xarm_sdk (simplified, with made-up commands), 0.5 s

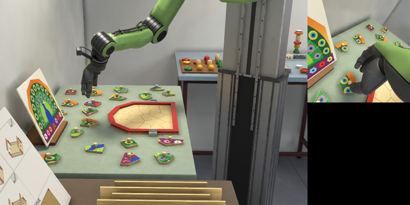R 389 -449 910, 23 -1 -97, -58 -81 -13, 35, tips 15 22 124, 24 72 125, 6 71 125, -10 40 66. Base. Camera 1446 609 1404, -77 -54 -34, -58 81 1
arm.set_servo_cartesian([389.0, -448.8, 910.3, -172.5, -10.8, -37.1])
arm.set_gripper_position(310)
arm.move_thumb(15.1, 21.5, 124.5)
arm.move_index(23.6, 71.8, 125.3)
arm.move_middle(6.0, 71.3, 125.3)
arm.move_ring(-10.0, 40.3, 66.1)
base.move(0.0, 0.0, 0.0)

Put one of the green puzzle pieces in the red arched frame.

arm.set_servo_cartesian([384.3, -454.5, 860.0, -177.2, -8.1, -72.0])
arm.set_gripper_position(311)
arm.move_thumb(15.1, 21.4, 124.5)
arm.move_index(23.7, 71.3, 125.5)
arm.move_middle(6.0, 71.4, 125.4)
arm.move_ring(-10.0, 40.6, 66.4)
base.move(0.1, 0.0, 0.0)
